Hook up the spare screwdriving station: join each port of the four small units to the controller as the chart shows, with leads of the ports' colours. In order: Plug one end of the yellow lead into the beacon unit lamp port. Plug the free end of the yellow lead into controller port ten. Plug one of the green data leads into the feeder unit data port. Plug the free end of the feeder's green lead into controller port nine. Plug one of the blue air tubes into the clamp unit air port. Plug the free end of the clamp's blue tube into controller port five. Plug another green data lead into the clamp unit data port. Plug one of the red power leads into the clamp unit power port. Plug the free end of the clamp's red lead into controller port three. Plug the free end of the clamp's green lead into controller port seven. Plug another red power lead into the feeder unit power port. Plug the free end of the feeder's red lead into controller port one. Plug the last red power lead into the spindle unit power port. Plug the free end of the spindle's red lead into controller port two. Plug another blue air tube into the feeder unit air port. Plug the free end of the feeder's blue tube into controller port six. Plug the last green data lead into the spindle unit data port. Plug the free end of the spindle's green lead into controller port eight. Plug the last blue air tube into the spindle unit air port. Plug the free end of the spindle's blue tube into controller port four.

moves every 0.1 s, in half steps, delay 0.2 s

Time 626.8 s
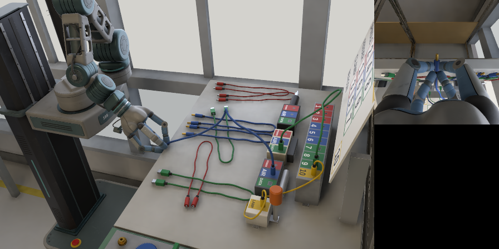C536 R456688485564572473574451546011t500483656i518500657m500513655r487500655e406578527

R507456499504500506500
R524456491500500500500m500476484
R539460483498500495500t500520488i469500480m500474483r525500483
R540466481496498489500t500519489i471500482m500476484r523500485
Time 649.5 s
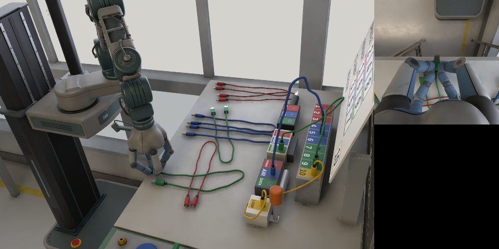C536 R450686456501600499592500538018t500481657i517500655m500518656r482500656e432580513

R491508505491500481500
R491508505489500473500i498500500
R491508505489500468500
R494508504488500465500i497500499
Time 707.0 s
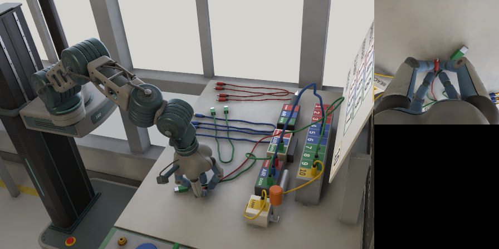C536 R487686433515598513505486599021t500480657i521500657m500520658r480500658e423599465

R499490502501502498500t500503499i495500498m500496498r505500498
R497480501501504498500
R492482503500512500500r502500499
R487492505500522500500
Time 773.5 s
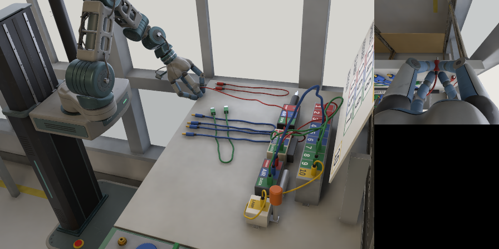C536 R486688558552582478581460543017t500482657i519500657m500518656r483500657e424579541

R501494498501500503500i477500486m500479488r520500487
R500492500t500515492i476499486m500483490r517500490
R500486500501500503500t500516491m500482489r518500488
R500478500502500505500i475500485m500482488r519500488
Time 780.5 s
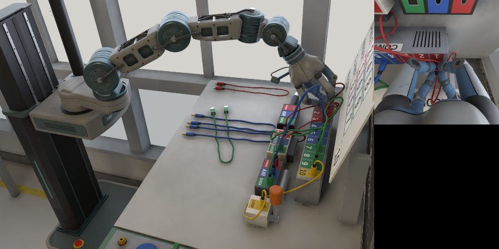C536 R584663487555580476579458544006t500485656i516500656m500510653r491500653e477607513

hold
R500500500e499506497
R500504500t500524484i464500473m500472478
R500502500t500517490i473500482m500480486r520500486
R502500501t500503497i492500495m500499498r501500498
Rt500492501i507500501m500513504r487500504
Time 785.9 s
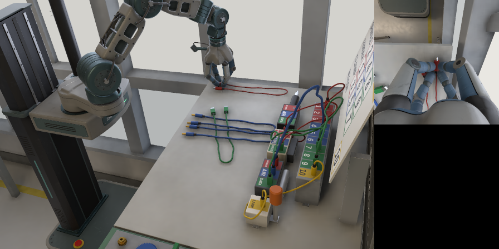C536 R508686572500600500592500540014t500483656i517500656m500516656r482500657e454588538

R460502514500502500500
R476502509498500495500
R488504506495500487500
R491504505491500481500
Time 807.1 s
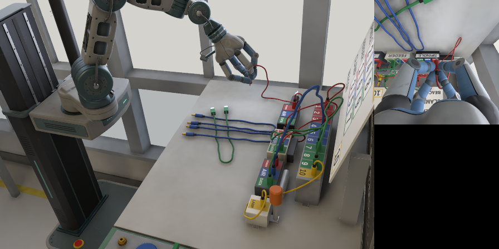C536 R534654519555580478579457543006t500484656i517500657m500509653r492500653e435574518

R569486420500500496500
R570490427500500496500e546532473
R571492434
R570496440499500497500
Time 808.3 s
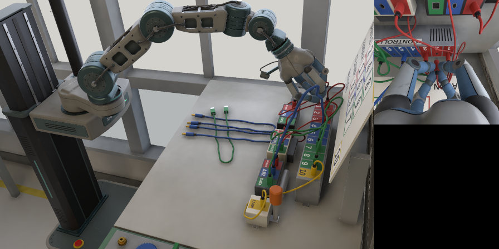C536 R577654481558578477578455543006t500484656i517500657m500509653r492500653e468597508

R504506500t500518490i471500482m500481487r518500488
hold
hold
Rm500481487
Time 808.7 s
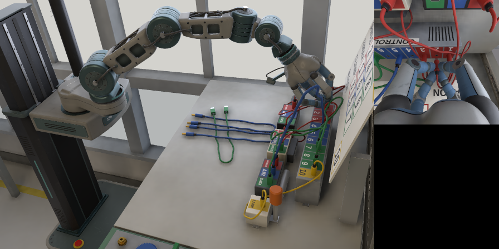C536 R580657480559578477578454543007t500483656i517500657m500509653r491500653e471600508

hold
R503504499
R506510496503500499500
R506514496
R504514497
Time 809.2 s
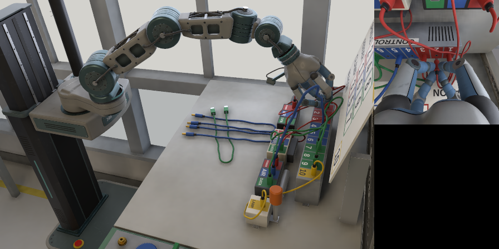C536 R580658480559578477578454543007t500483656i518500657m500509653r491500653e471600508

R503510499
R504506500
R504504500
R504504500
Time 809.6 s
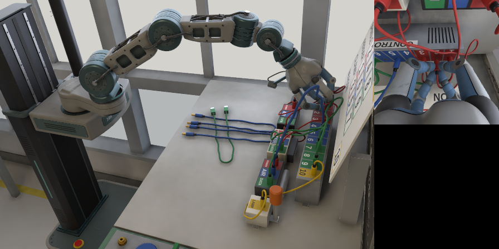C536 R581660479559578478577453543007t500483656i518500657m500509653r491500653e472602507

R503506499t500519489i469500480m500479486r520500486
R500510500t500522487i466500477m500476483r524500483
R500510500t500524485i463500473m500473479r527500479
R500510500t500525484i461500471m500471477r528500478
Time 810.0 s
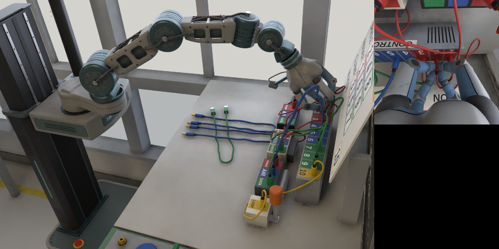C536 R582661479559578478577453543007t500483656i517500657m500509653r491500653e473603507

hold
hold
hold
R502514501500500500500
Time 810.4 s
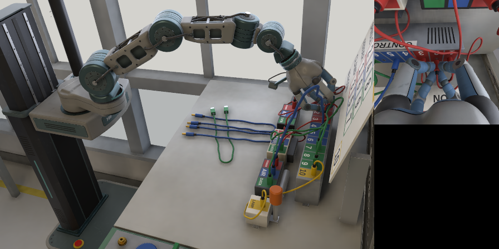C536 R582661479559577478577453543006t500484656i517500657m500509653r492500653e473603507

R503520499499500497500
R503524499
R505526498498500499500
R505526498
R503522499
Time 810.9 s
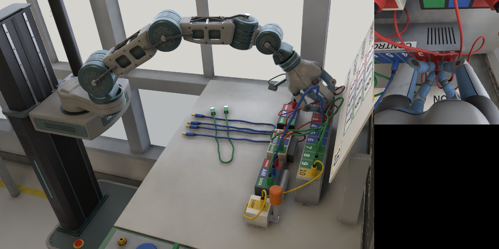C536 R582662479561576477576452543006t500484656i517500657m500509653r492500653e472603507

R500512500
R497504501
R497502501
hold
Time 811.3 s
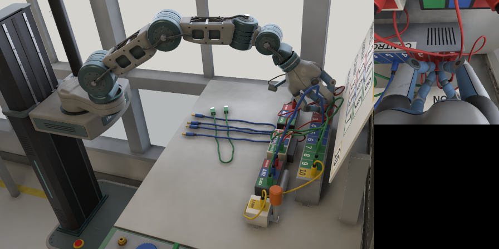C536 R582662480561576477576452544006t500484656i517500657m500509653r492500653e472602507

R500502500
hold
hold
R500506500501500498500
R500512500498500495500
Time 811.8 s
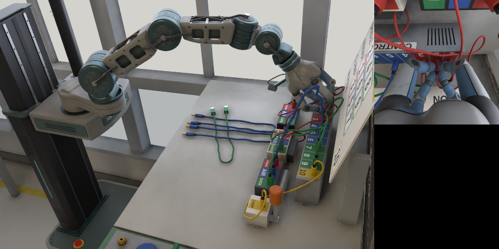C536 R581662480561576477576452543006t500484656i517500657m500509653r492500653e472602507

R503518499498500495500
R503524499498500495500
R503526499
hold
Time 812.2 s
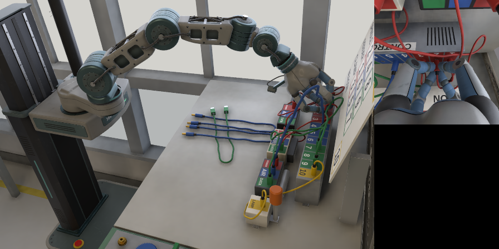C536 R581662480564573476574449544006t500484656i517500657m500509653r492500653e471601507

R504522500
R502510501500500500500
R499502502
R497498501
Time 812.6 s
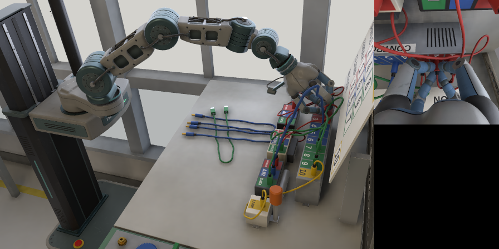C536 R581663480565572476574449544006t500484656i517500657m500509653r492500653e470601506

R497494501
hold
hold
hold
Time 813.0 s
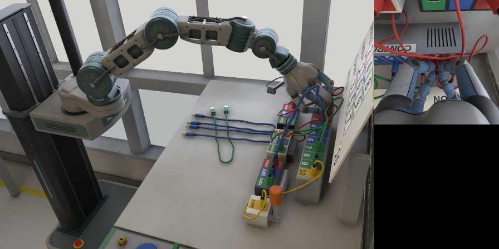C536 R581663480564573476574449544006t500484656i517500657m500509653r492500653e469600506

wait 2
R499500502
R500504500i462500472m500472478
R500502500t500518490i471500481m500481486r519500487
R500500500t500503498i490500494m500499498r500500499e497506496
Rt500493501i505500500m500514504r486500504
R500500500t500492502i507500501m500516505r483500505
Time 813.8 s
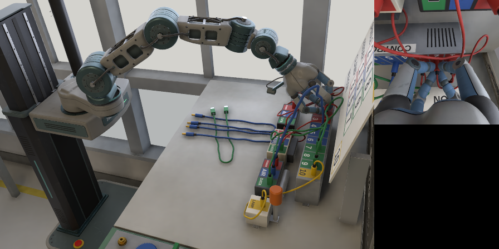C536 R581663480565572476574449544006t500484656i517500657m500509653r491500653e470600506

Rt500492502i508500501m500518505r482500505
R500496500t500496501i505500501m500514504r486500504
R492488503t500499500i502500500m500511502r490500502
R486476507
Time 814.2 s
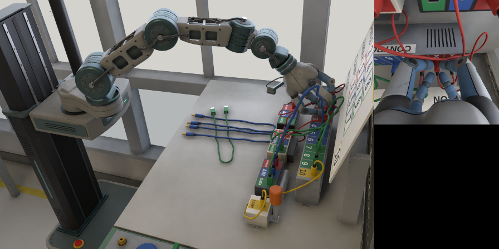C536 R581663480565572476574449544027t500476658i523500657m500522657r478500657e469601506

R478462509t500501500i499500500r497500501
R468456511501502503500t500499500i501500500m500505501r498500500
R450458523505508504500m500502500r503500499
R430462531510516507500m500498500r505500499
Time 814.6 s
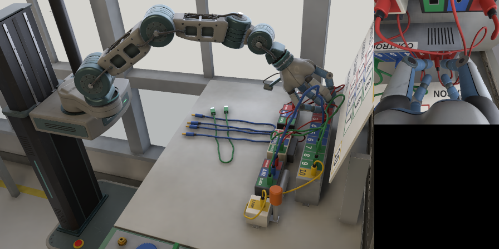C536 R578658481565572476574449544036t500475658i525500658m500530658r469500659e466597506

R415464540513522510500m500497500r505500499
R407470542514526513500m500495499
R406480544517528515500
R409488543520530514500
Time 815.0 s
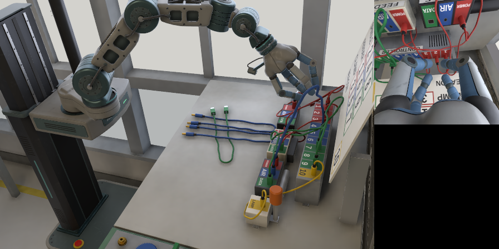C536 R564650487559576474580449533037t500474658i526500658m500530658r472500658e456586509

R418498539521530512500
R428508535521530512500
R439518531521530512500
R446526530522530510500
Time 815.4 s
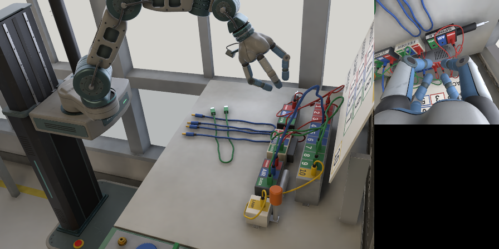C536 R545647496548584474588453509034t500474658i526500658m500527658r473500658e444578513

R448528526522530510500e484500492
R448526526524530511500
R448526526524530511500
R449528529523528508500
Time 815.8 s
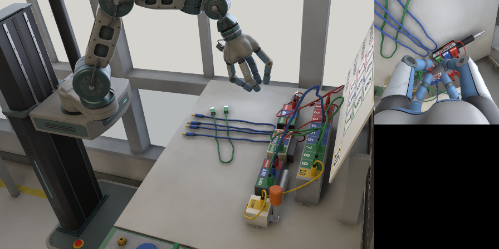C536 R533651503537591478590460483034t500474658i526500658m500527657r473500658e440576513

R449526529523528508500
R446524525523528508500
R448526526522528510500
R450528527522528510500
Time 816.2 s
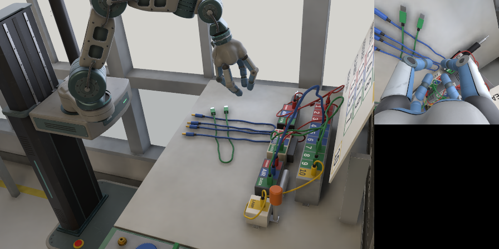C536 R521657509527595487585470457034t500474658i526500658m500527657r473500658e435575511

R447538528521526512500
R445550527516524517500
R450562525510516520500
R460568523505508522500
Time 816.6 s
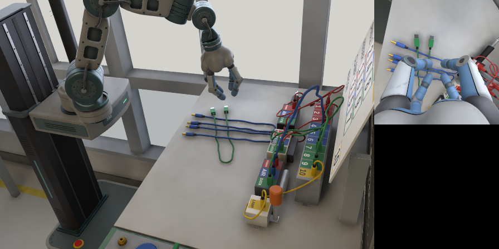C536 R510664515519598497576484437034t500474658i526500658m500527657r473500658e431574509

R470558517501502521500
R477544511499500515500
R488524506
hold
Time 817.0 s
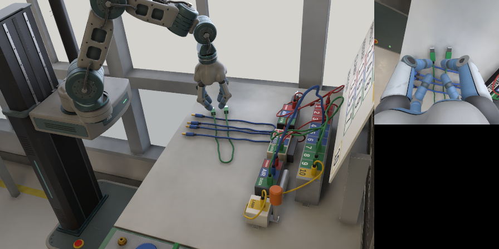C536 R500677520503600500572498430034t500474658i526500658m500527657r473500658e436576510

hold
hold
R499500502493498501500
R499500502484498501500
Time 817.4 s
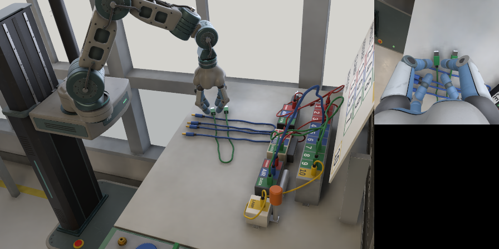C536 R499680521500600500572500430034t500474658i526500658m500527657r473500658e438577511

R499502506476498500500
R499504506470498499500
R499504506466496497500
R499502506466496497500
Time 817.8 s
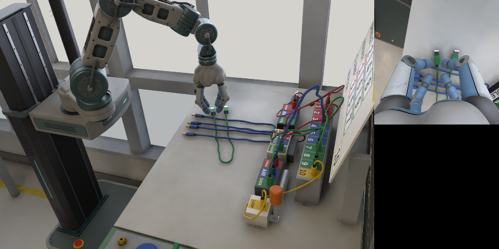C536 R499681521500599487573491432034t500474658i526500658m500527657r473500658e439577515

R500502504471498500500
R500504504478498499500t500506500i495500500m500495500r506500500
R501508503487498499500
R500514500494500499500i495500500m500495500r506500500
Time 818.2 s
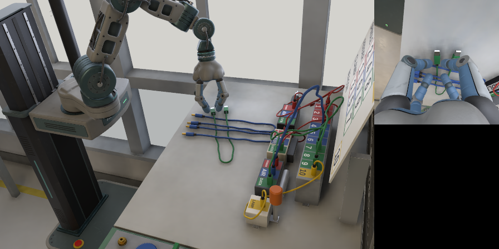C536 R499681522502594467574477437034t500474658i526500658m500527657r474500658e443578525

Rt500502499i497500499m500497499r503500499
R498504499t500504499i495500498m500495498r505500498
R497504501t500501500i499500500m500498500r501500500
R500508500
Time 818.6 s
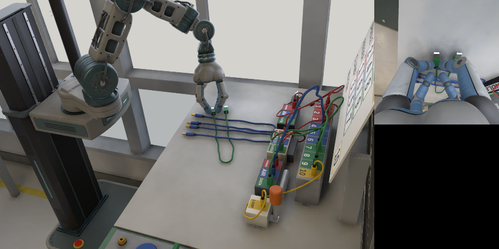C536 R499683522502593463574473438022t500480657i521500657m500521657r480500657e445580529

R500512500
R501510503t500499500r499500500
R499508515500508500500
R501508531500516500500t500498501
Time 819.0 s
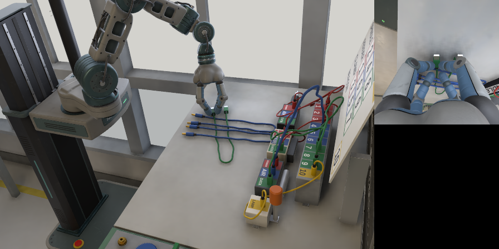C536 R499684522502593463574473438019t500481657i519500657m500520657r481500658e445580529

R507506550502522501500
R515506558504526502500t500497501i502500501
R522506557506526501500
R526506557510524498500i502500502e525526516
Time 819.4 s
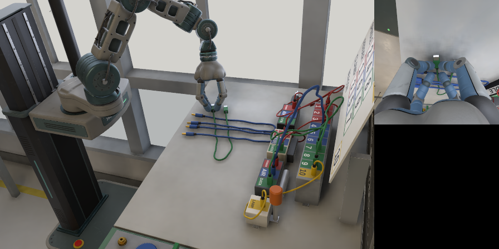C536 R499685529497593464565474429020t500481657i519500657m500520657r480500657e448581532

R530506554510520498500e525522516
R530502549510518498500e527518517
R535502552510510498500t500501500e525514518
R536504550508502497500t500502500e518518517
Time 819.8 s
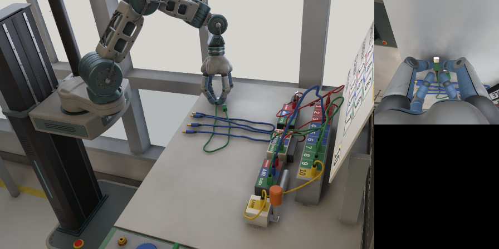C536 R505685540492595470552478417023t500478658i521500658m500520657r480500657e453586537

R537502548508496497500
R538502547510492498500i500500499
R536504541508492497500t500503499i499500499
R530502534508494497500
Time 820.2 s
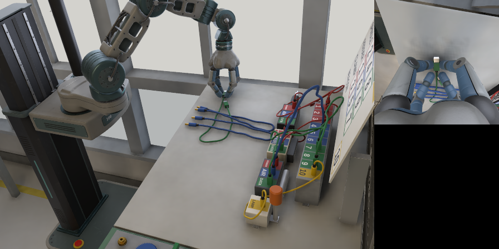C536 R512685551493597476551482416023t500478658i521500659m500520657r480500657e458589541

R518502524505496498500t500503499
Ri498500499
hold
hold
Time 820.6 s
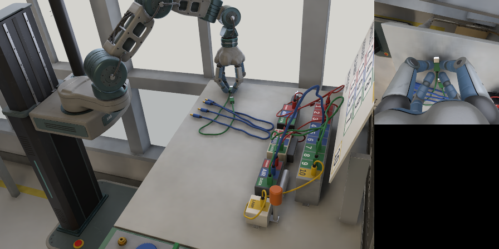C536 R517686557495598480554485417022t500479658i521500658m500520657r480500657e461592544

Rt500503499i497500499
hold
Rt500503498
Ri496500499
Rt500504498
hold
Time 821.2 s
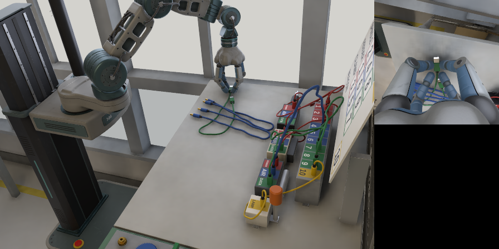C536 R517686557495598480554485417021t500479658i522500658m500520657r480500657e461592544

Ri496500498
hold
Ri495500498
hold
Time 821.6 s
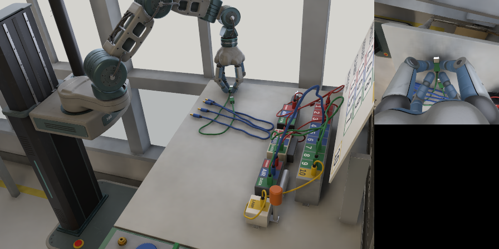C536 R517686557496598480554485417021t500479657i521500658m500520657r480500657e461592544

hold
Rt500505499
Ri494500498
hold
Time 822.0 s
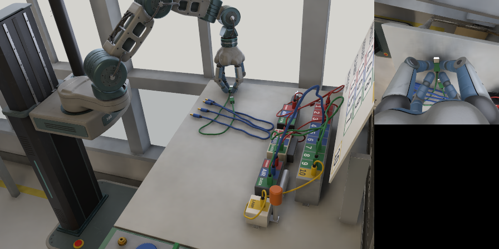C536 R517686557496598480554485417021t500479657i521500658m500520657r480500657e461592544

hold
hold
hold
R488502492500496500500i493500497
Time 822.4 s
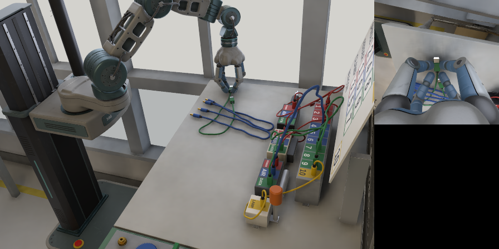C536 R517686557495598480554485417021t500480658i521500658m500520657r480500657e461592544

R474502485500492500500t500505497
R466502478500490500500
R471502473500490500500
R475500473499490502500i492500497
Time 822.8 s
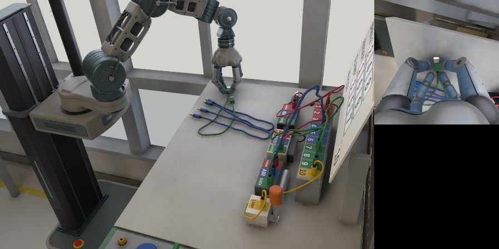C536 R514686555497598480557485419021t500480658i521500658m500520657r480500657e459590542

R479500475499492502500
R488500483
R494502493500498500500
Ri491500496
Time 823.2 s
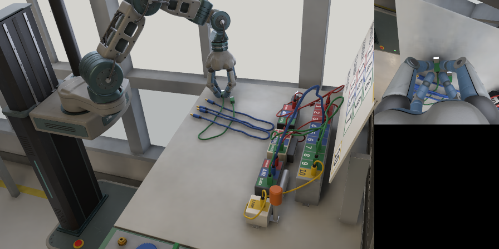C536 R509686550498598479562485423021t500480657i521500658m500520657r480500657e454587538

hold
hold
hold
hold
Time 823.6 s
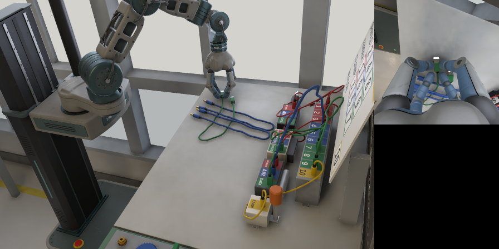C536 R509686550498598479562485423021t500480657i521500658m500520657r480500657e454586537

Ri491500496
hold
Rt500505498
Rt500502499i493500497m500503500r497500500
Rt500498499i497500497m500506500r494500500
Rt500498499i498500497
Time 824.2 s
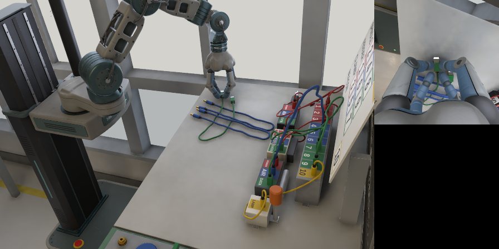C536 R509686550498598479562485423021t500480657i521500658m500520657r480500657e454586537

Rt500498499i499500497
Rt500498500i499500498
R500486500t500498500i500500499
R498466499500498500500t500498500i502500500m500499500r502500500
